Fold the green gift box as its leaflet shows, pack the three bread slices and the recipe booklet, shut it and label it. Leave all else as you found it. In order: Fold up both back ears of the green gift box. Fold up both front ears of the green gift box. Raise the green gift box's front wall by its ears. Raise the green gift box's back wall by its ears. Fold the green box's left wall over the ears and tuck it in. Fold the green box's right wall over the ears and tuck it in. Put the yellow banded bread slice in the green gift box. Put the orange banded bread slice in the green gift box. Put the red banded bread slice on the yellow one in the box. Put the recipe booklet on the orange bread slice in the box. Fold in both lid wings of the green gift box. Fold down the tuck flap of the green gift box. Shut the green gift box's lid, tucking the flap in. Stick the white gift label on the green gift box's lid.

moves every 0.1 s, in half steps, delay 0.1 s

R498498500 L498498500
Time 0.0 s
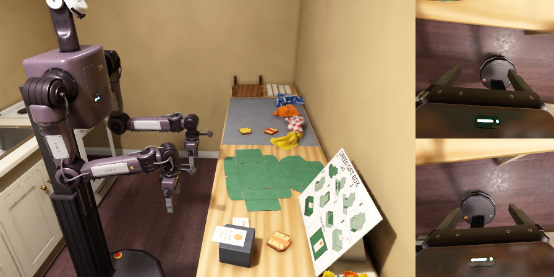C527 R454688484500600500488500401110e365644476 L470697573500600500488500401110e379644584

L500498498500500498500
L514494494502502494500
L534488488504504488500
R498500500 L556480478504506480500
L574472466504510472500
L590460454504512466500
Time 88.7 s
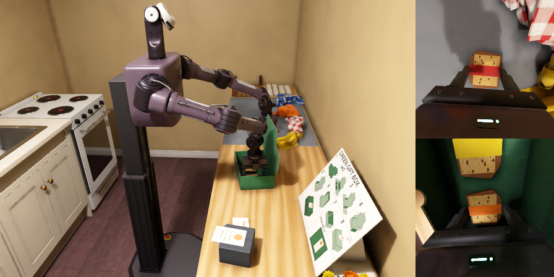C527 R543716555500600500600500504083e507609502 L589715694526594522565500424071e508613658

R494394488 L486390484500502500500
R488400474 L474398466500506500500
R480434442 L458432442500510500500
R472472408502502500500e482478416 L444466418500514500500
R470496392502504500500e470484406 L434488406500516502500
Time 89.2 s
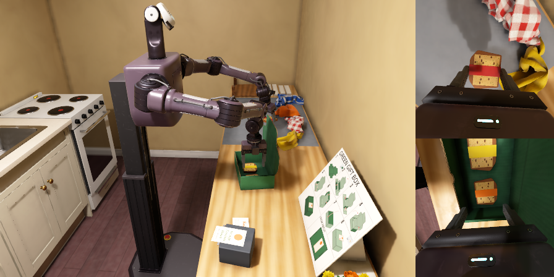C527 R541692549500600500600500505083e508598488 L584692687527594522562500422071e495599677

R468500390500504500500 L432496404500516500500
R466500392500504502500 L432500408498516500500
R466500394500504502500 L434498410498516500500
R468500394 L434498408500516500500e492492506
R468500392500504500500 L432498408500518502500
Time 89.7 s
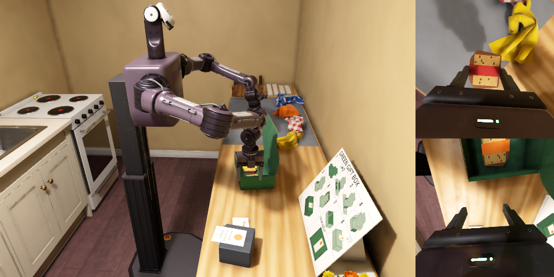C527 R532692520500600501600500501083e496594462 L566691662530594517550500413071e484596684

R468500392 L434496408500518502500
R466500392500504500500e434482442 L432498408500516500500
R466500392 L434498406498516500500
R468500396500504500500 L438498406498516500500
R472516404 L448498402500516500500
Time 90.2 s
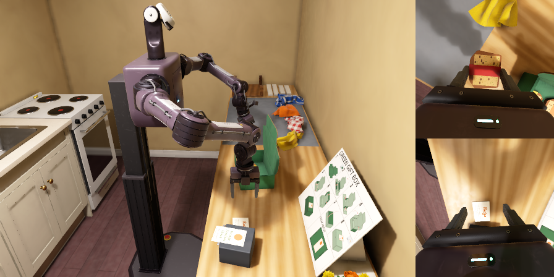C527 R524692490500600501600500498083e476591443 L548690637532594512535500406071e484596685

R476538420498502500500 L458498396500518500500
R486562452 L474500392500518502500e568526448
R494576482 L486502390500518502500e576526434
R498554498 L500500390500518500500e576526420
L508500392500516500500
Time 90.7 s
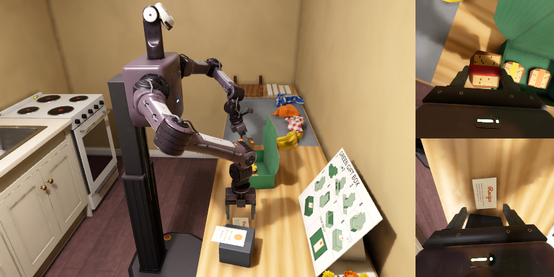C527 R519704473500600500600500496083e467594439 L538690608534594507519500402071e498603673

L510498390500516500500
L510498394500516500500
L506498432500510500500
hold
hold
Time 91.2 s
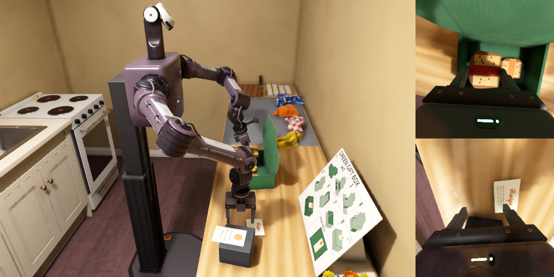C527 R519707473500600500600500496083e467595439 L541691581534594503505501400071e513609651

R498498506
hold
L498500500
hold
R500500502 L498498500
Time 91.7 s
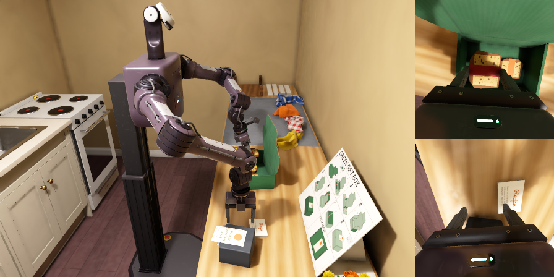C527 R519707473500600500600500496083e468595439 L541691581534594502505501400071e513609651

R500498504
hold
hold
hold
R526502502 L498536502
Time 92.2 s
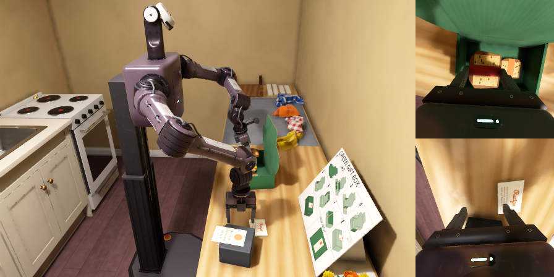C527 R519707473500600500600500496083e468595439 L541691581534594502505501400071e513609651

R554508502 L498572502e492524498
R566510504 L498582504
R564510504 L500574504
R546520502 L498556504
R526532502 L496534502
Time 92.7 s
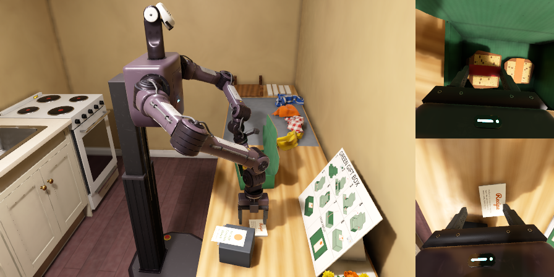C527 R533709473500600500600500496083e478598445 L542707581534594503505501400071e511615650

R510534502 L494514500
R502526502 L496502500
R498514500
hold
hold
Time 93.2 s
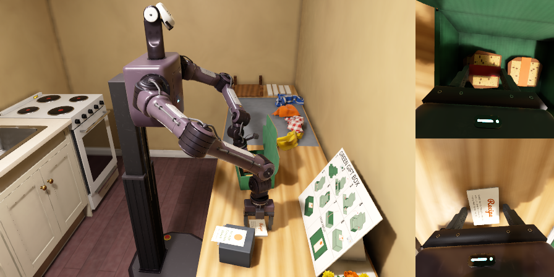C527 R537717473500600500600500496083e482602450 L541712581534594502505501400071e510617650

R498498502500500500497 L500498502500500498512
hold
hold
R496498502500500500497
hold
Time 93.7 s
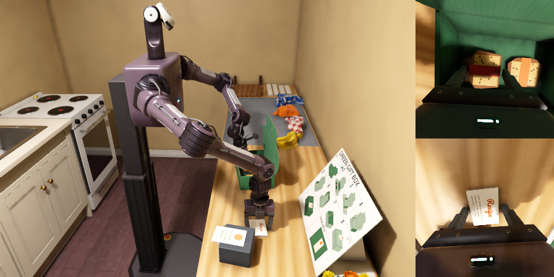C527 R537717474500600500600500496078e482602450 L542712581535594502505501400083e510617650

R498498500500500500497
hold
R498498502500500500497
hold
R498498502500500500497
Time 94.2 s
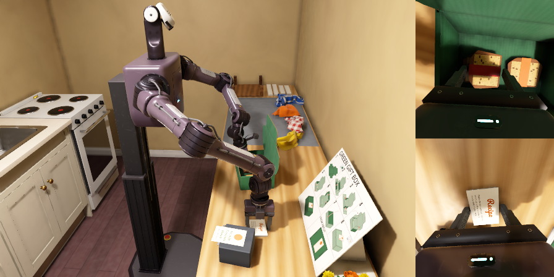C527 R537717473500600500600500496072e482602450 L541712581535594502505501400083e510617650

hold
R498498502500500498497
hold
R498498500500500500497
hold
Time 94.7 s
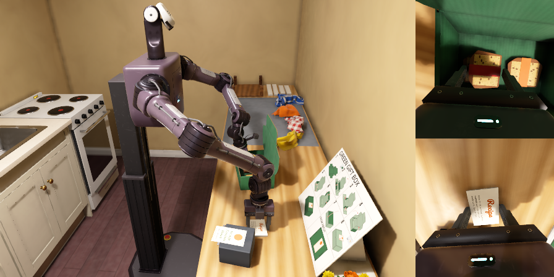C527 R537717474500600501600500496065e482602449 L541712581535594502505501400083e510617650

R498498502500500500497 L498500502
hold
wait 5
L500500504
L500500506
hold
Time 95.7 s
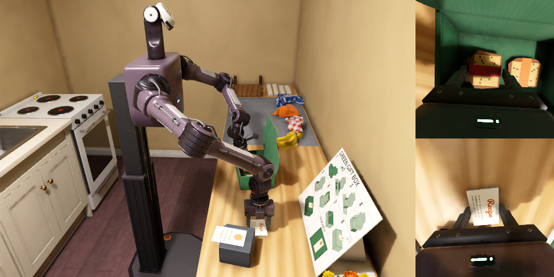C527 R537717474500600501600500496065e482602449 L542712581535594502505501400083e510617650

hold
hold
R498452502e500474494 L498454500e510480506
R498408504e490452482 L498412502500502502497e512468510
R498394510e488452482 L492404514500508504500e506460520
R498404524 L484420528502514506500
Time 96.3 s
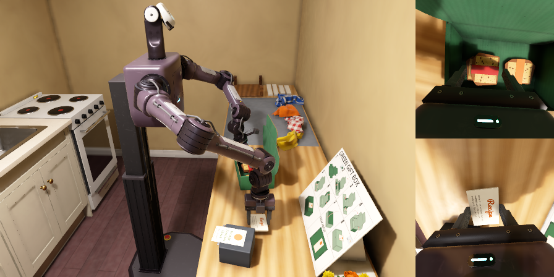C527 R537707474500600501600500496065e480596447 L542703581534594502504500400083e511614652

R502428556498498500500 L480450540504524508497
R506460586 L476482552506530510500
R508484604500496502500 L474494558506532512497
R508496606 L474496558504532512500
R506500604500498500500e554508554 L472498554504532512497
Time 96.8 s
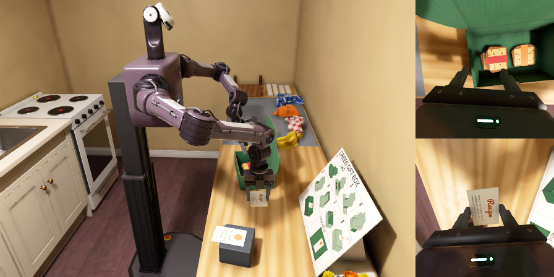C527 R538692491500600500600500498065e485592450 L536691593526596499481504402074e506605664

R502498602500496500500e554508560 L470498554506532512500
R504496602e550508562 L470496554506534510497
R504498602502496500500e550510570 L472496554504534512500
R506498604 L472496556506532512497
R506498604500496500500 L472498556506532512500
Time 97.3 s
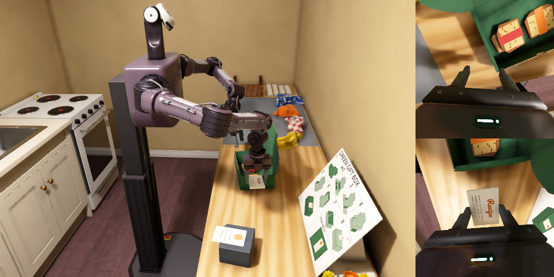C527 R540692519500600500600500501065e498594466 L529691608515599496451504413068e495600677

R506500604500496498500 L470498554506532512497
R506500602500496498500 L472496554506532510500
R504498600 L472496554506532510497
R504496594502498500500 L472496550504530512500
R502498556 L482496530504520508497
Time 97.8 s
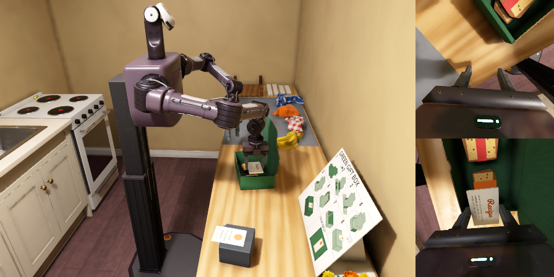C527 R542692548500600500600500504065e508597488 L522690624503600499426502432059e485595684

R498498516
L498498496500500500497
hold
L498498498500500500497
hold
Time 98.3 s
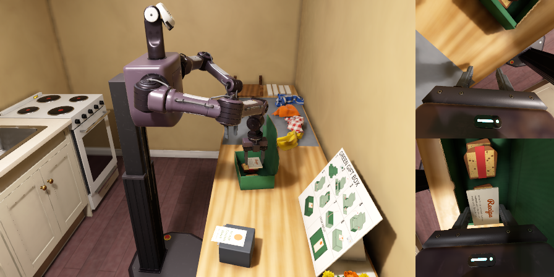C527 R543691556500600501600500504065e509598495 L520690628500600500421500439053e483594685

L498498500500500498497
hold
L498498498500500500497
hold
R498510496 L498498498502500500497
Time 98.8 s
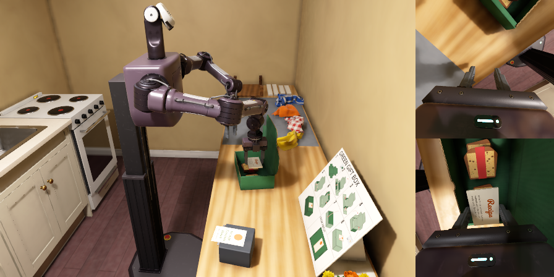C527 R543691556500600501600500504065e509598495 L520690628500600500421500439044e482594686

R498544498e500516518
R498572498
R498578500
R498570498
R496550498
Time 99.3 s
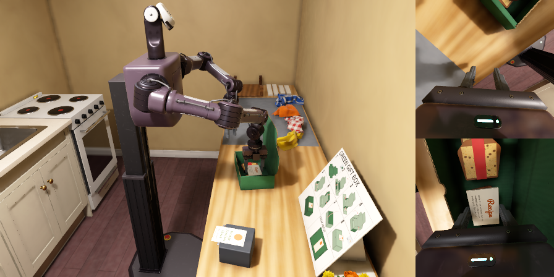C527 R543705556500600500600500504065e508604498 L520690628500600500421500439041e483594685

R496530498500500498511
R498512498
hold
R498498498500500500500
hold
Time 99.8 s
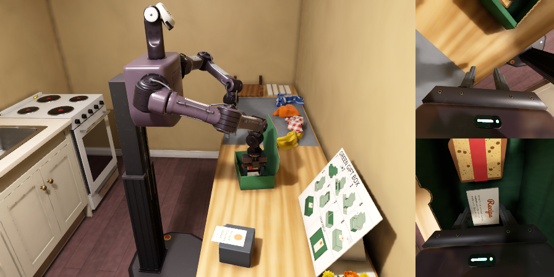C527 R543713556500600500600500504065e507609501 L520690628500600500421500439041e483594685

hold
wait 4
R498498496
hold
R498498496
hold
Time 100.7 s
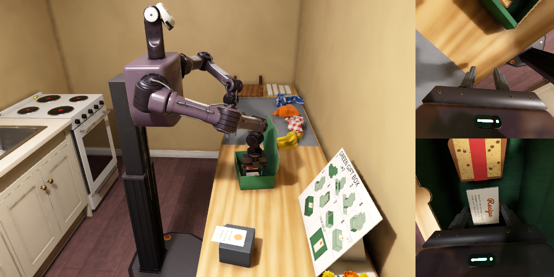C527 R543713556500600500600500504076e507609500 L520690628500600500421500439041e483594685

hold
R496454498
R496410498
R498394498
R496404498e510448488
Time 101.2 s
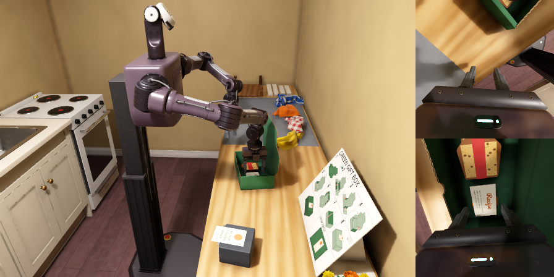C527 R543701555500600500600500504076e508604497 L520690628500600500421500439041e483594685

R496440498
L498498498
hold
hold
hold
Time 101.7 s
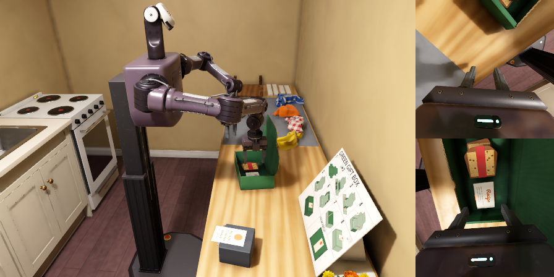C527 R543690556500600500600500504076e509596494 L520690628500600500421500439041e483595685

hold
B496499504
R498498498 B484496516
B468492532
B457489543
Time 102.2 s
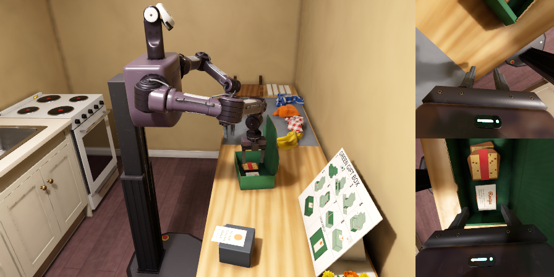C527 R540691559499600500600501508076e508597496 L515690630499600501423500436041e478595686

B454487545
B458489540
B470492529
B487497513
R518508498500500502500
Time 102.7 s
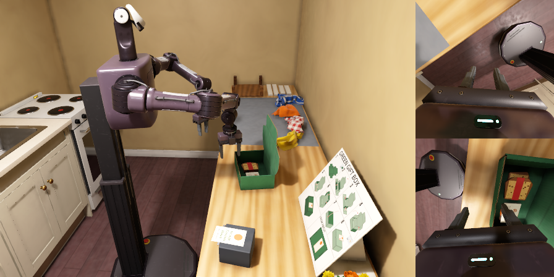C527 R515689571501600500598499522076e495597505 L479689638501600501433501426041e437595689

hold
hold
hold
hold
hold
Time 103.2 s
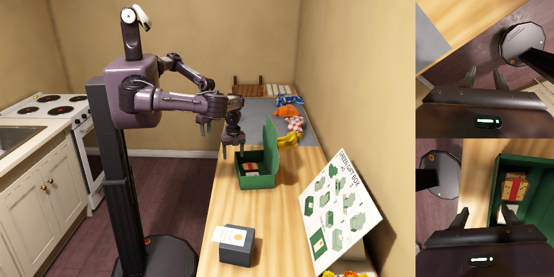C527 R518690571500600500598500522076e495596505 L483690639500600500432500426041e436595689

hold
hold
hold
R514474470504502500495e504466472 L534474484498514498500
R526448440506506500489e504432446 L564448468494528496500
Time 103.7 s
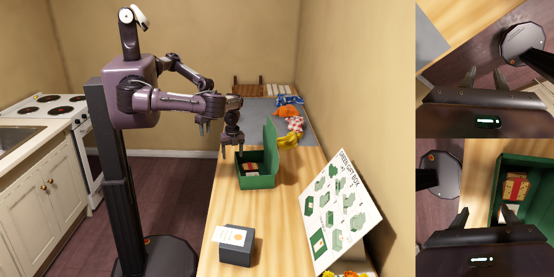C527 R518690571500600500598500522076e495596505 L484690638500600500431500427041e436595689

R534438426508508500500e500438434 L578440456492532496500
R534442426508508502483e492460436 L582442456494532498500e568478474
R536444430508506502500 L582442460494534498500e570460470
R536442434506506502494 L580440464494532496500e566450468
R534440434506508502500e484462452 L578442464492532496500e560444462
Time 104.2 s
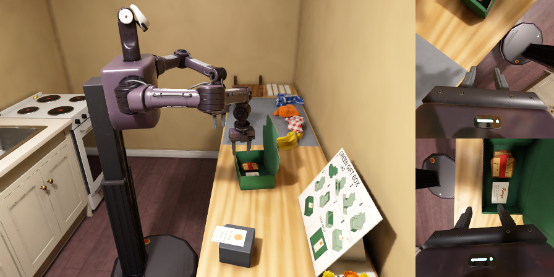C527 R528674551499600508599500515053e493583487 L506674627502600493412498452041e452589683

R532442432506508500495e482456456 L578442464492532496500e558438456
R534442430506506500500e480464458 L578442464494532496500e558438448
R538444432508506502495e482474466 L580442462494532496500e556450442
R546450436508506502500 L584450466492530496500e556468438
R558458442508506500500 L588460472492526496500
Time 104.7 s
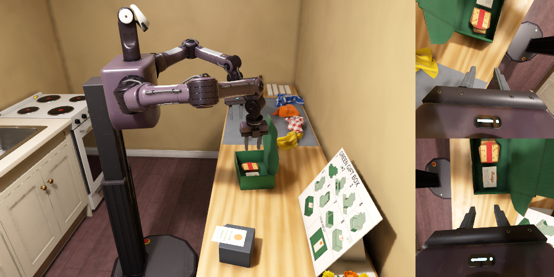C527 R539659533499599515600500508043e488573474 L529658618502599486402499481041e467574671

R572474458508506500500 L596476480492520496500
R584492476508504502500 L598492490492514498500
R588508490508502502500 L598508500490506500500e558512404
R582516500508500500497e534518600 L592516506492500498500e552510394
R550508502e520510576 L558508506496500496500e534508424
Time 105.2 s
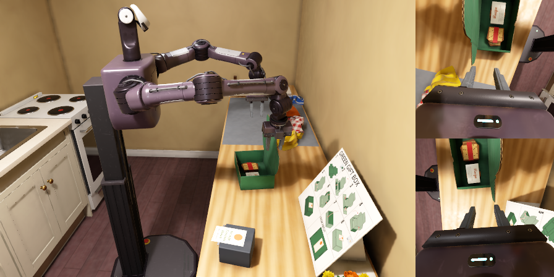C527 R561656525497597523600501505043e491573482 L556656614500597477400499495041e482572650

R514496502502500496500 L516498502
hold
R490496498
hold
hold
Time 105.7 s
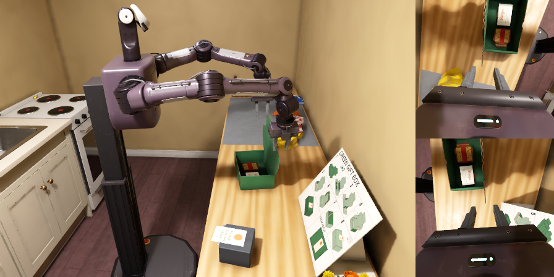C527 R565656525499597525600500505040e493573489 L561656614501597476400500495041e485572642

hold
hold
hold
hold
hold
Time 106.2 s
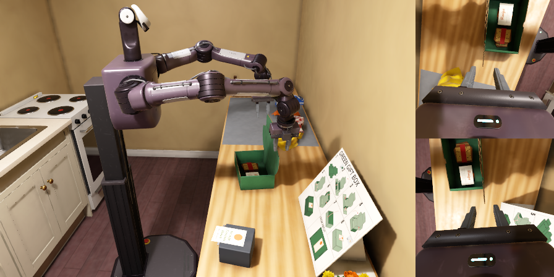C527 R566656525499597524600500505040e493573489 L561656614501597476400500495041e485572642

R492498500 L494498500
R490500500 L492500498
hold
L492498500
hold
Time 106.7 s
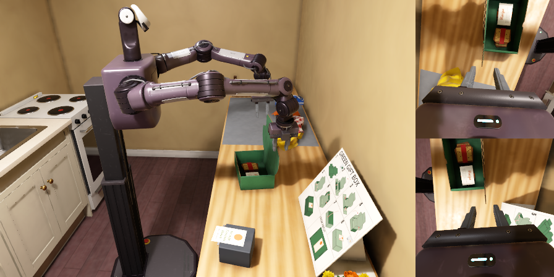C527 R565656526499597524600500505040e493573488 L561656614501597476400500495041e485572642

hold
R494520504500500500496 L498520494500500500494
R494542510500502500491 L500544490500500500490
R494554514 L502552488500502500500
R496550514500502500486 L502550490498502500487
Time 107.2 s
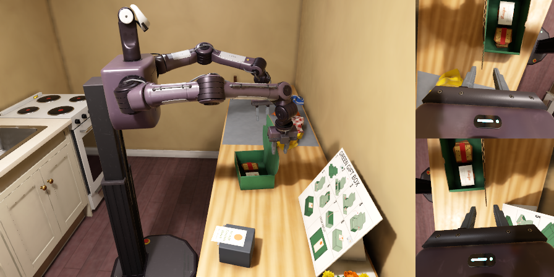C527 R565662527499597524600500504040e493576489 L561662613501597476400500495032e486575641

R494550512 L500550490
R492544512 L498546492
R492526508 L496526494
hold
L494498500
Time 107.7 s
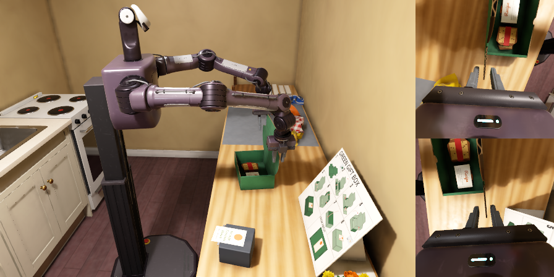C527 R565673530499597524600500504026e494583492 L563673611501597475400500496026e488583637

R494498500498502500474 L494498500500500500474
hold
R494500500500500500500
R494500498
hold
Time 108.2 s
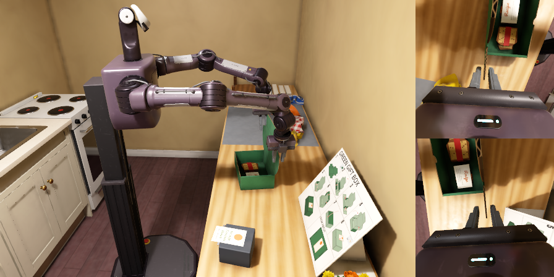C527 R565673530499597524600500503024e495583492 L563673611501597475400500496009e488583637

hold
hold
hold
R494498500500502500500 L492498500500498500500
R488498500500516500500 L486498500500484500500
R480498500500530498500 L480498500500470500500
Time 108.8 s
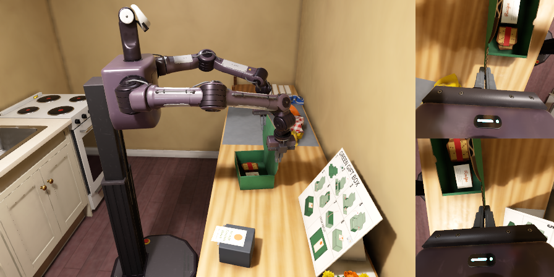C527 R565673530499597524600500503002e495583492 L562673611501597475400500496003e488583637

R476498500500536498500 L478498498500464500500
R478498502502538500500 L478498496500462500500
R480498504502540500500 L478498494500460500500
R482498504502538500500 L480500494498460502500
R482498506502538500500e496502484 L482498492498462502500
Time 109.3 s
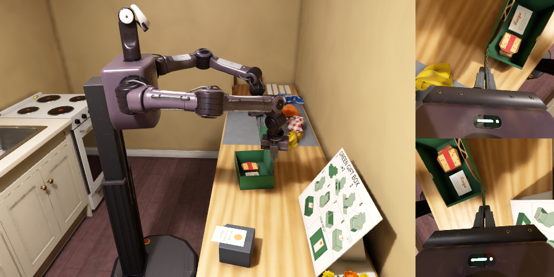C527 R560673531508597522595499470002e491585480 L558673610510597478407501463003e483584650

R482498506502538500500e496502488 L482498490500462500500
R482498508502538500500 L482498490500462500500
R482498510500538500500 L484500490500462502500
R484498510500538500500 L484500488498462502500
R486498512502538500500 L486498488500462502500
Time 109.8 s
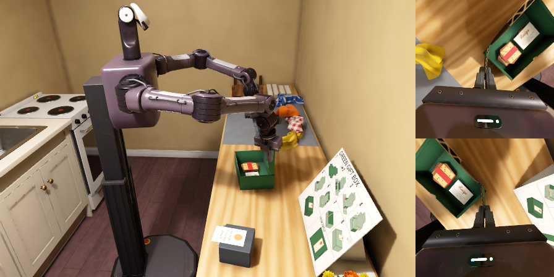C527 R556673533515597518578499438002e489586475 L554673608517597482426500433003e480585656

R488498512500538500500 L486498486500462500500
R488498514500538500500 L486498486500462500500e506504492
R486498514500538500500e506508514 L488500484500464502500e508504484
R488498514500538500500e506504516 L490498484500464502500e508506482
R492498514500538500500e508504522 L490498484498462500500e512506482
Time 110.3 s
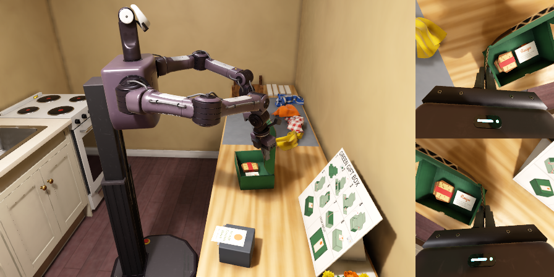C527 R553673536521597512551500414002e489588475 L552673604522597489455500411003e479587656

R492498516500538500500 L492500484498462500500
R492498516500538500500 L494498484500462500500
R492498516500536500500 L496498482500462500500
R494500516500536500500 L496498482500462500500
R494500516500536496500 L494500484498466498500
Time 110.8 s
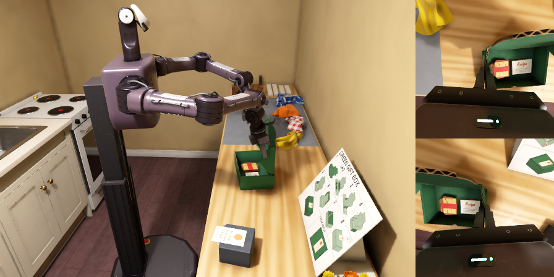C527 R552673540524597504516500401002e492590480 L550673600524597498490500400003e482589652

R484506510500524486500 L486506488498476488500
R474512504502510474500 L476512494500488476500
R466518500502504466500 L466518496500496468500
R464524498502502464500e484516464 L462524498500500464500e472520540
R464532498502500462500 L462532498500500464500e474520536
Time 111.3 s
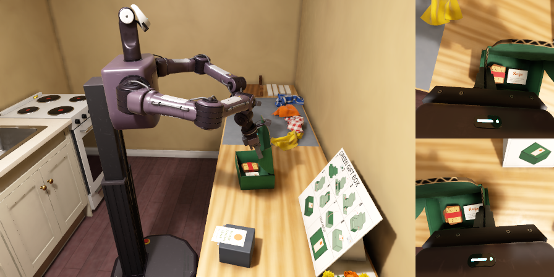C527 R548676543540592500497501400002e490594477 L546676597541591503509499400003e479592656

R462540500502498462500 L462540498500500464500
R464550500502498464500 L464550496500502464500
R468552498502498470500 L468552496500502470500
R478536498502498484500 L478538500500502484500
R492518498
